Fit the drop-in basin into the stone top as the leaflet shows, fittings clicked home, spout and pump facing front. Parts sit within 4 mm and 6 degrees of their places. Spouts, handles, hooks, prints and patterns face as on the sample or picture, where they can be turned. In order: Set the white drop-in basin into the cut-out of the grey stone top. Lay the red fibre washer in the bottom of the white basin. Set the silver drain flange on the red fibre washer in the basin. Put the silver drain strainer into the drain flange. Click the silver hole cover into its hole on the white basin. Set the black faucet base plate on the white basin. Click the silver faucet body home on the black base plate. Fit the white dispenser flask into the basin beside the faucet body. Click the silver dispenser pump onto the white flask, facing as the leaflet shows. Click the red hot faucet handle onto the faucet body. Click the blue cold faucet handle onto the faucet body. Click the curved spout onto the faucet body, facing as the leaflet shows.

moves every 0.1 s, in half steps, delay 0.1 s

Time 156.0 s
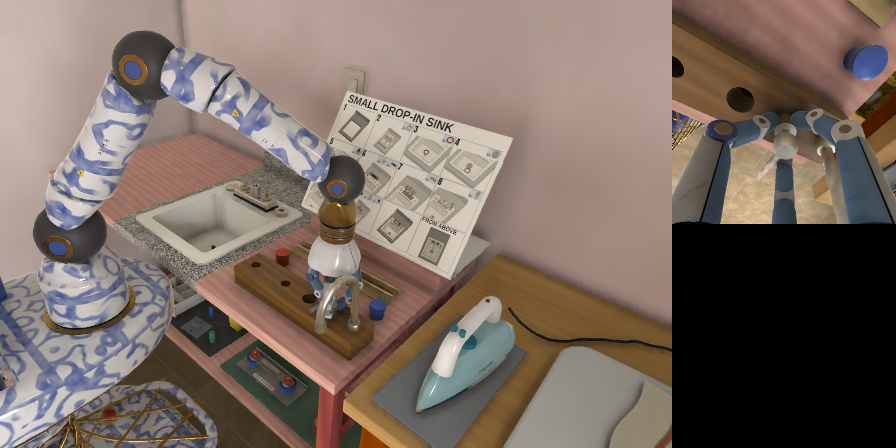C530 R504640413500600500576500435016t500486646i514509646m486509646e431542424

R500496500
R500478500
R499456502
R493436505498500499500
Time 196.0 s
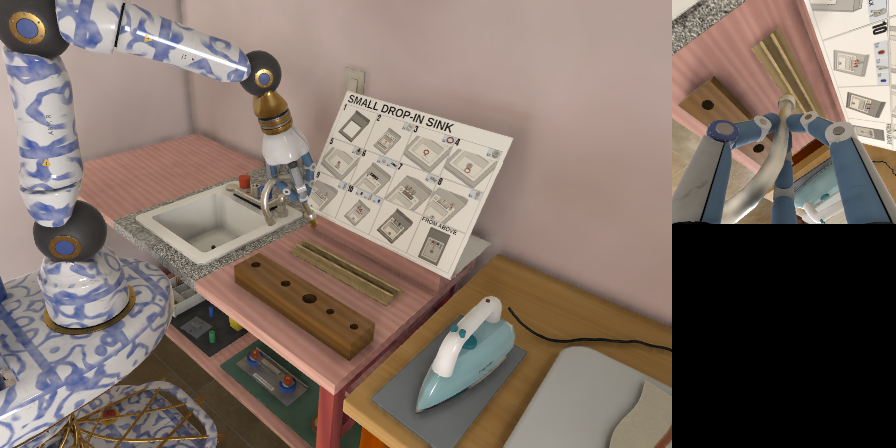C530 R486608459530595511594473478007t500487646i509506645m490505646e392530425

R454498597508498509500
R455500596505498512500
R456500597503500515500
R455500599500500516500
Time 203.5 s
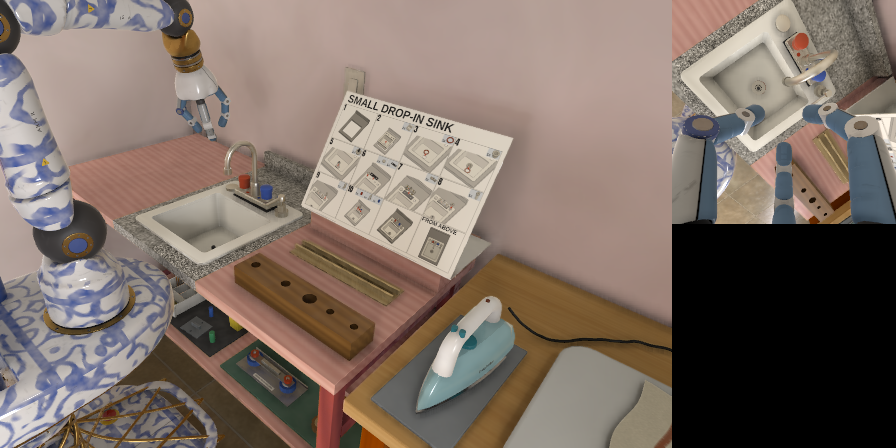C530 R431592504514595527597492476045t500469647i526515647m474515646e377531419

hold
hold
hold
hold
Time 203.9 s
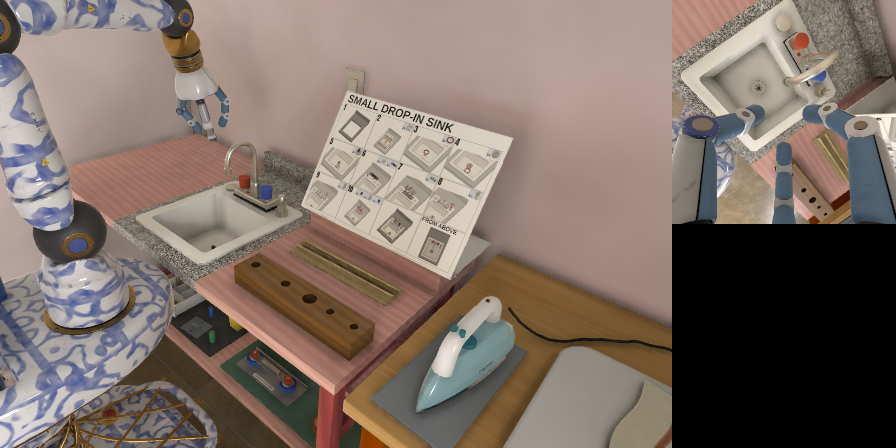C530 R431592504514595527597492476045t500469647i526515647m474515646e377531419

hold
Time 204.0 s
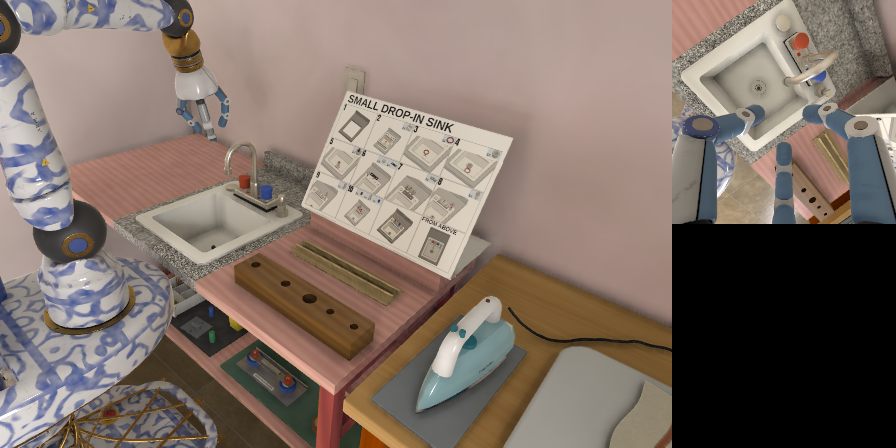C530 R431592504514595527597492476045t500469647i526515647m474515646e377531419

hold
hold
R500500500
done
